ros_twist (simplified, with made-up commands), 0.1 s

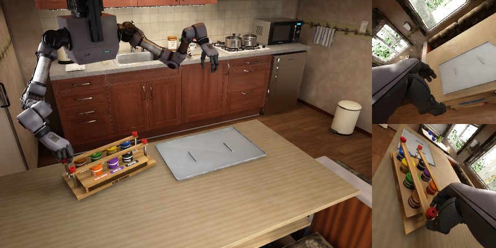R 539 -401 962, 1 -1 -100, 75 66 0, 32, tips 15 23 125, 23 70 126, 5 70 125, -11 40 66, -27 38 59. L 539 459 1214, 0 0 -100, -100 -1 0, 66, tips 15 -6 125, 24 -88 125, 5 -87 126, -11 -40 66, -27 -38 59. Base. Camera 1632 -601 1673, -68 56 -48, 63 78 1

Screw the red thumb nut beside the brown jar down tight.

right_twist: {linear: {x: 0.009, y: 0.000, z: 0.002}, angular: {x: -0.05, y: 0.01, z: 1.91}}
right_gripper: {position: 0.028}
right_thumb: {thumb_x: 0.002, thumb_y: 0.033, thumb_z: -0.002}
right_index: {index_x: 0.001, index_y: -0.039, index_z: 0.000}
right_middle: {middle_x: 0.000, middle_y: -0.019, middle_z: 0.000}
right_ring: {ring_x: 0.000, ring_y: 0.000, ring_z: 0.000}
right_little: {little_x: 0.000, little_y: 0.000, little_z: 0.000}
left_twist: {linear: {x: 0.000, y: 0.000, z: 0.000}, angular: {x: 0.00, y: 0.00, z: 0.00}}
left_gripper: {position: 0.066}
left_thumb: {thumb_x: 0.000, thumb_y: 0.000, thumb_z: 0.000}
left_index: {index_x: 0.000, index_y: 0.000, index_z: 0.000}
left_middle: {middle_x: 0.000, middle_y: 0.000, middle_z: 0.000}
left_ring: {ring_x: 0.000, ring_y: 0.000, ring_z: 0.000}
left_little: {little_x: 0.000, little_y: 0.000, little_z: 0.000}
cmd_vel: {linear: {x: 0.000, y: 0.000}, angular: {z: 0.00}}
